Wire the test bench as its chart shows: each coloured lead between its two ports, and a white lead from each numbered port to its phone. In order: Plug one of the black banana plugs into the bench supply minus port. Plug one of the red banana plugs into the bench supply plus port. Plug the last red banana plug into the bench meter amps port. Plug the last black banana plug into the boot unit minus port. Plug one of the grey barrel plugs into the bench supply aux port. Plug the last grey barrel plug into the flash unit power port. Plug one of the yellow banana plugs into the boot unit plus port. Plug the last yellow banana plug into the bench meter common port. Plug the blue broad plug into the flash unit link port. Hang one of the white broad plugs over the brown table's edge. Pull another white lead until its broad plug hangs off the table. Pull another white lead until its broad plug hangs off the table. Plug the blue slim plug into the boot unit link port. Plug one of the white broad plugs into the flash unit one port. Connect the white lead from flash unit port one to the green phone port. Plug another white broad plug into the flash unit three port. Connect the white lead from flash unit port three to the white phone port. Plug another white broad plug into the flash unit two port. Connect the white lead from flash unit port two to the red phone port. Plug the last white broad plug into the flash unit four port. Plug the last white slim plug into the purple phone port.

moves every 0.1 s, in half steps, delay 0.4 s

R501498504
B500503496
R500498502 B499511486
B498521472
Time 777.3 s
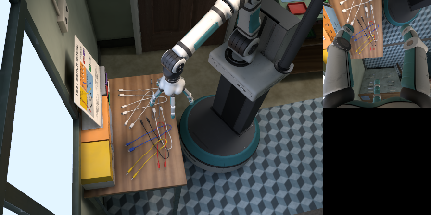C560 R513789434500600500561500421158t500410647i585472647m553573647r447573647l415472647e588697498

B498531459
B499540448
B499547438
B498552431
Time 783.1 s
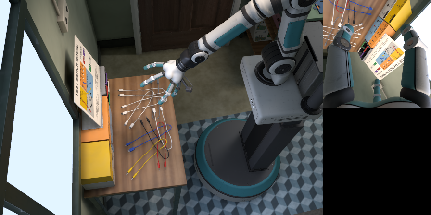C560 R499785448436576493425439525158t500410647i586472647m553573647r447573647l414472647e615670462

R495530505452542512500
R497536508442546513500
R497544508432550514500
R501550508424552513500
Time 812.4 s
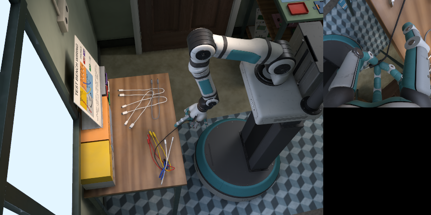C560 R543891456459591496489500599007t500490632i589471645m507510633r494510632l400468640e539736457

R502526502497500522500
R500512502499500512500t499509493m493490490r505493493
Rt499508494m494491491r504493494
R500500500t499508494
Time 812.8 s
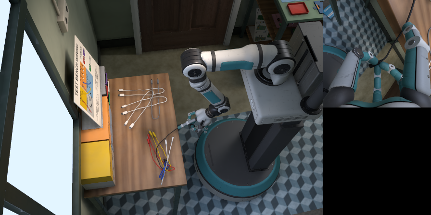C560 R544902456439579493489499599007t500490632i589471645m507510633r494510632l400468640e536759457

hold
hold
hold
hold
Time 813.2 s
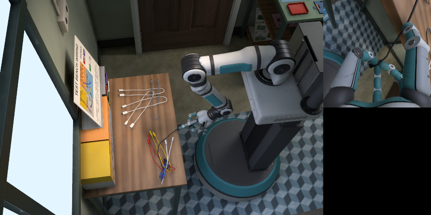C560 R544904456433574493489499599007t500490632i589471645m507510633r494510632l400468640e537768458

R500500500
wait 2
Rt499508494m493491492
Rt499501501m497496499r500499501l502500501
Rt500481513i499501501m511515513r487517514l506502503
Rt500448519i497501501m526536518r472537520l510503505
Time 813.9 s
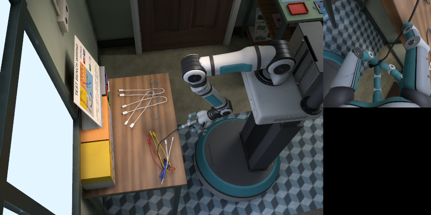C560 R544904456433574493489499599007t500490632i589471645m507510633r494510632l400468640e537769458

Rt500434514m543559513r458556513l510503505
Rt500446504i497501501m532544505r468542505l508503503
Rt500469496m521528496r479529495
Rt500482496m511514495r489515495
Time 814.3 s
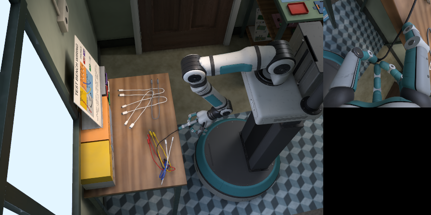C560 R544904456433574493489499599022t500481640i589471645m511515639r489516640l405469643e537769458

Rt500490497
Rm504505498
Rt500499499
hold
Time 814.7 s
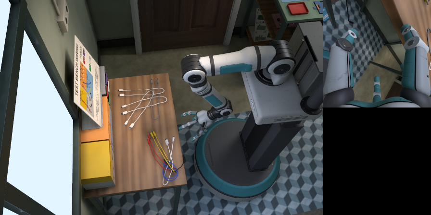C560 R544904456433574493489499599148t500417649i586472646m547566649r452566649l414472647e537769458

hold
hold
hold
hold
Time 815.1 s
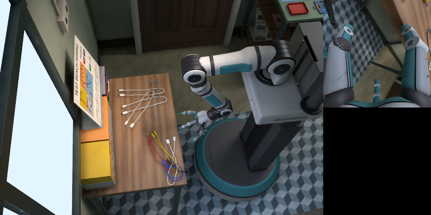C560 R544904456433574493489499599158t500410647i585472646m553573647r447572647l414472646e537769458

hold
hold
hold
hold
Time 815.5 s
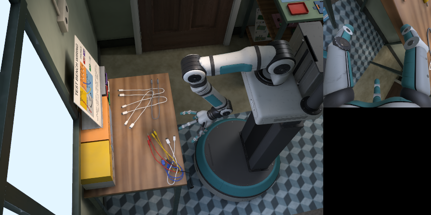C560 R544904456433574493489499599158t500410647i585472646m553573647r447572647l414472646e537769458

hold
hold
hold
hold
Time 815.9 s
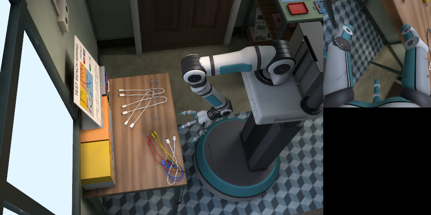C560 R544904456433574493489499599158t500410647i585472646m553573647r447572647l414472646e537769458

hold
hold
hold
hold
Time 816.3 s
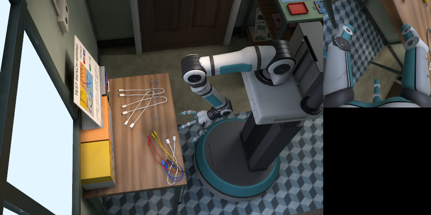C560 R544904456433574493489499599158t500410647i585472646m553573647r447572647l414472646e537769458

hold
hold
hold
hold
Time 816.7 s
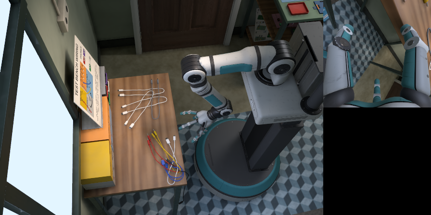C560 R544904456433574493489499599158t500410647i585472646m553573647r447572647l414472646e537769458

hold
hold
hold
hold
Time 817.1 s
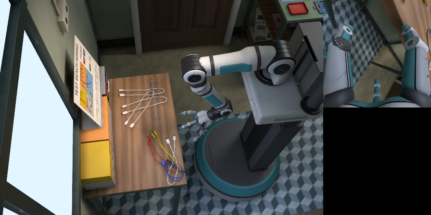C560 R544904456433574493489499599158t500410647i585472646m553573647r447572647l414472646e537769458

hold
hold
hold
hold
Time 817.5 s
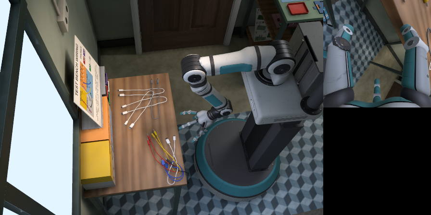C560 R544904456433574493489499599158t500410647i585472646m553573647r447572647l414472646e537769458

hold
hold
hold
hold
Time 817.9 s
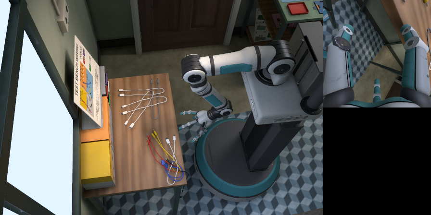C560 R544904456433574493489499599158t500410647i585472646m553573647r447572647l414472646e537769458

hold
hold
hold
hold
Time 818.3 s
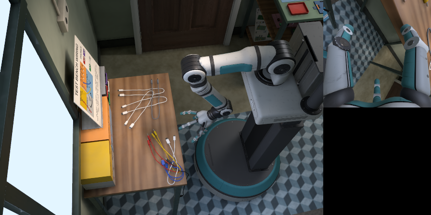C560 R544904456433574493489499599158t500410647i585472646m553573647r447572647l414472646e537769458

hold
hold
hold
hold
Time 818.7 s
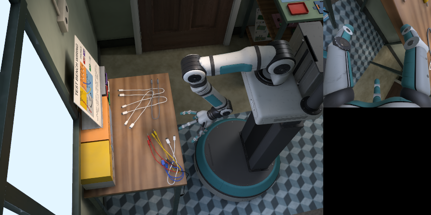C560 R544904456433574493489499599158t500410647i585472646m553573647r447572647l414472646e537769458

hold
hold
hold
hold
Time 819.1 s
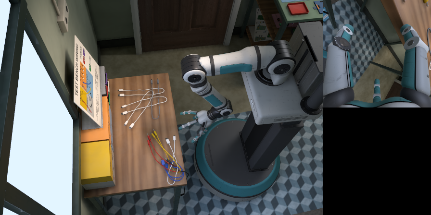C560 R544904456433574493489499599158t500410647i585472646m553573647r447572647l414472646e537769458

hold
hold
hold
hold
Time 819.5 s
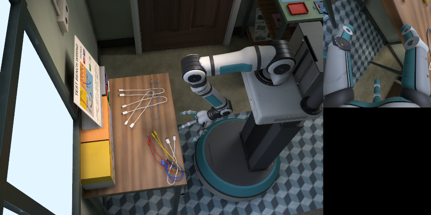C560 R544904456433574493489499599158t500410647i585472646m553573647r447572647l414472646e537769458

hold
hold
hold
hold
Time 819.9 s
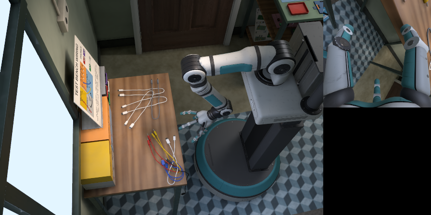C560 R544904456433574493489499599158t500410647i585472646m553573647r447572647l414472646e537769458

hold
hold
hold
hold
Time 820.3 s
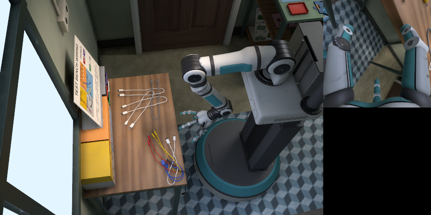C560 R544904456433574493489499599158t500410647i585472646m553573647r447572647l414472646e537769458

hold
R498484500
R494466499500502500500
R494436501498508498500
R496412500497514494500
R499398494495520493500
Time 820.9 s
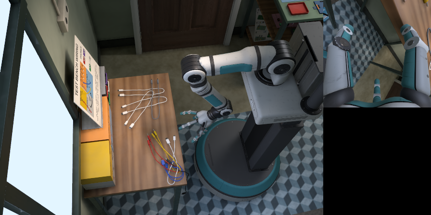C560 R544904456433574493489499599158t500410647i585472646m553573647r447572647l414472646e537767457

R500392484493524493500
R491400461490522497500
R480412435488518502500
R470422416485518506500
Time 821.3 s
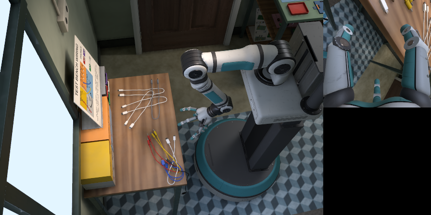C560 R543891456435576496494501600158t500410647i585472646m553573647r447572647l414472646e537754454

R467430405481518508500
R468434403475522507500
R467436405471526506500
R465434405467528506500
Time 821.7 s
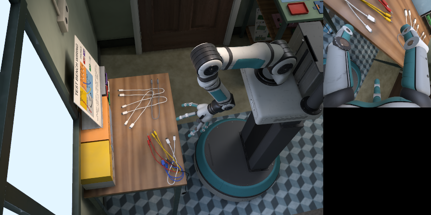C560 R540868445436577500512510599158t500410647i585472646m553573647r447572647l414472646e551721430

R465434405463532505500
R469438411461532503500
R472444420462530501500
R479458441470524500500
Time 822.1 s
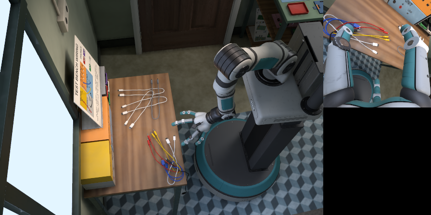C560 R532854423432573497528530591158t500410647i585472646m553573647r447572647l414472646e569704419

R487472462482516502500
R494486483492508501500
R499494496
hold
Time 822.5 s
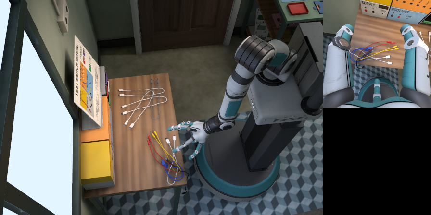C560 R526842406430571494545551573158t500410647i585472646m553573647r447572647l414472646e579696418

hold
hold
hold
hold
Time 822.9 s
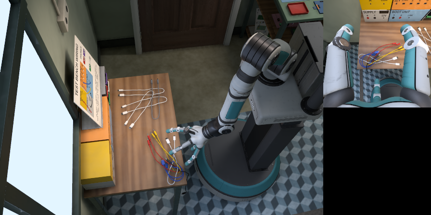C560 R524839400429571493551557564158t500410647i585472646m553573647r447572647l414472646e582694418

R503498504
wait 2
R502498502498500500500
Ri503499499l497499499
Ri511496495l489496495
Ri520493489l483494491
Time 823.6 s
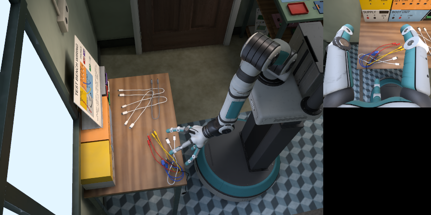C560 R524839400429571493551557565158t500410647i585472646m553573647r447572647l414472646e582694418

Ri522493486l482494489
Ri517494487l486495490
Ri510497492l489496491
Ri505498495l492497493
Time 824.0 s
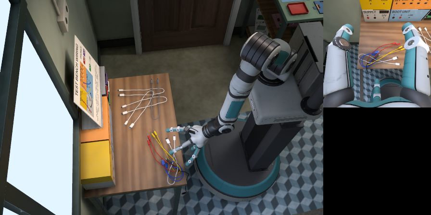C560 R524839400430571493551557564158t500410646i591470644m553573647r447572647l408470644e582694419

hold
hold
Ri499501501l501501501
Ri495502504l510503508
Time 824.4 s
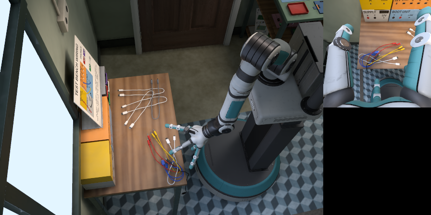C560 R524839400430571492551557564158t500410647i613463629m553573647r447572647l390464632e582694419

Ri486505510l519506514
Ri480506512l523508515
Ri485505508l519506511
Ri493502502l511504505
